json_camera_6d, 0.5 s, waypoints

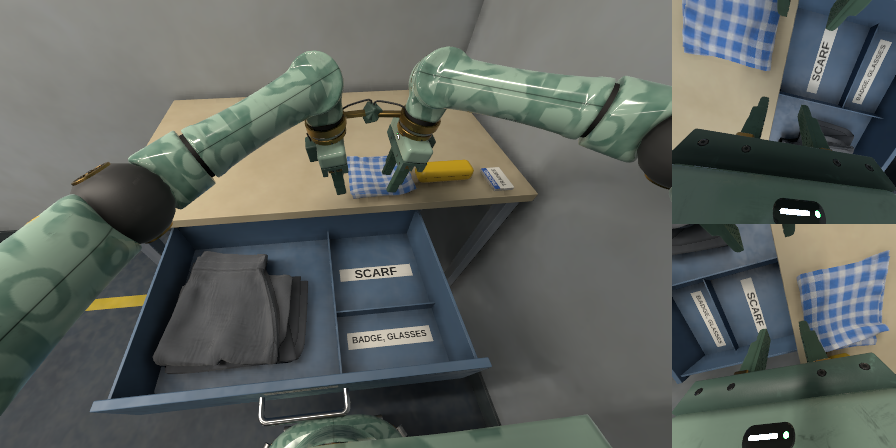R 118 -99 554, -18 56 81, -9 -83 55, 42. L 7 -94 547, 17 53 83, 10 83 -55, 42. Base. Head -6 52. Camera 1281, 0 -62 -79
{"right": {"position": [0.118, -0.099, 0.554], "rotation": [-0.980, -0.025, -0.197, -0.090, -0.827, 0.555], "gripper": 0.042}, "left": {"position": [0.007, -0.094, 0.547], "rotation": [0.981, -0.173, -0.091, 0.095, 0.831, -0.548], "gripper": 0.042}, "base": [0.000, 0.000, 0.000], "head": [-0.100, 0.902]}

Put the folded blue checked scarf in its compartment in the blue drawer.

{"right": {"position": [0.118, -0.099, 0.553], "rotation": [-0.980, -0.025, -0.197, -0.090, -0.828, 0.554], "gripper": 0.042}, "left": {"position": [0.008, -0.094, 0.546], "rotation": [0.981, -0.173, -0.092, 0.095, 0.832, -0.547], "gripper": 0.042}, "base": [0.025, -0.081, 0.000], "head": [-0.100, 0.902]}
